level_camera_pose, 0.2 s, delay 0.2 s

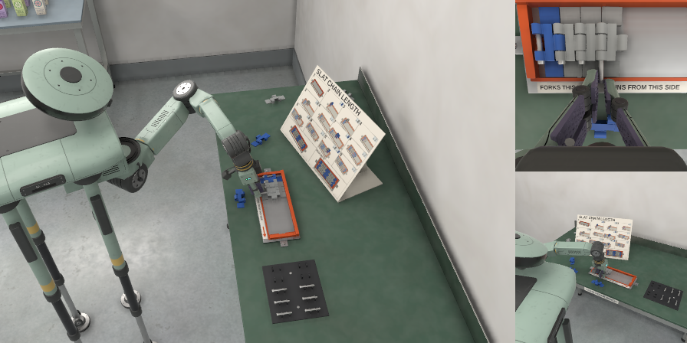R -11 1439 1254, 27 96 4, 14 0 -99, 8. Base. Camera 2349, 0 73 68, 100 1 0
R497860563527596504514500401008 B500500500

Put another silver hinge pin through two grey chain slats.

R498860563527596504514500401000
